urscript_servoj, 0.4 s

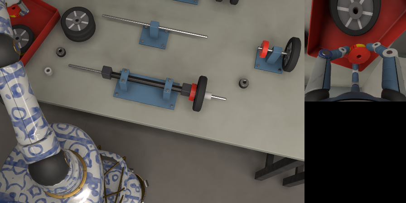R joints -32 49 -8 59 9 70 -47, 586 300 80, 2 6 -100, 32 95 6, 50, tips 0 -23 146, 33 19 146, -32 19 146. Torso joints 440. Base. Camera -40 -314 1293, 30 6 -95, 19 -98 0
servoj([-0.5665, 0.8510, -0.1320, 1.0364, 0.1510, 1.2212, -0.8147])
rq_move(165)
set_thumb([0.000, -0.023, 0.146])
set_index([0.033, 0.019, 0.146])
set_middle([-0.032, 0.019, 0.146])
set_torso([0.440])
set_base([0.000, 0.000, 0.0000])

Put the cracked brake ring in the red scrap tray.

servoj([-0.5788, 0.9045, -0.1365, 1.0611, 0.1631, 1.1439, -0.8072])
rq_move(191)
set_thumb([0.000, -0.009, 0.139])
set_index([0.010, 0.008, 0.138])
set_middle([-0.010, 0.009, 0.138])
